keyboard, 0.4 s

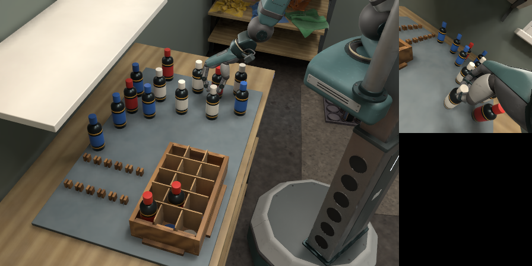R 75 755 1010, -6 98 -20, -96 1 29, 16, tips 15 32 124, 22 63 125, 4 63 125. Base. Camera 1690, 3 69 73, 100 -4 0

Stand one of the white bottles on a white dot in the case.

> r19 s13 q2 x14
